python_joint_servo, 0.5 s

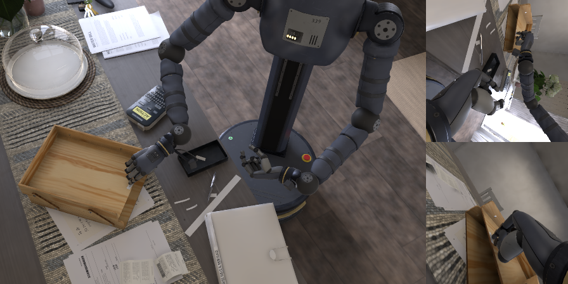R joints 14 39 -37 87 -39 -59 73, 593 -417 77, 39 -54 -75, 80 -20 56, 0, tips 21 44 80, 17 48 125, 6 44 75, -10 40 66, -22 39 60. L joints 20 11 -37 72 103 -74 43, 400 -78 135, -61 -74 30, -39 60 69, 10, tips 15 -29 124, 15 -65 125, 6 -44 74, -10 -41 66, -21 -39 59. Torso joints 758. Camera 1285 -43 1433, -56 -10 -82, -26 96 7
right.servo_j([0.251, 0.682, -0.638, 1.521, -0.675, -1.035, 1.271])
right.gripper.move(0.000)
right.move_thumb(0.021, 0.044, 0.080)
right.move_index(0.017, 0.048, 0.125)
right.move_middle(0.006, 0.044, 0.075)
right.move_ring(-0.010, 0.040, 0.066)
right.move_little(-0.022, 0.039, 0.060)
left.servo_j([0.355, 0.200, -0.640, 1.252, 1.789, -1.286, 0.756])
left.gripper.move(0.010)
left.move_thumb(0.015, -0.029, 0.124)
left.move_index(0.015, -0.065, 0.125)
left.move_middle(0.006, -0.044, 0.074)
left.move_ring(-0.010, -0.041, 0.066)
left.move_little(-0.021, -0.039, 0.059)
torso.move(0.758)

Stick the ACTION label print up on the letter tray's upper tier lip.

right.servo_j([0.252, 0.675, -0.640, 1.506, -0.685, -1.028, 1.281])
left.servo_j([0.355, 0.200, -0.640, 1.251, 1.789, -1.286, 0.755])
left.move_thumb(0.015, -0.028, 0.124)
left.move_index(0.016, -0.065, 0.126)
left.move_middle(0.006, -0.043, 0.074)
left.move_ring(-0.010, -0.041, 0.065)
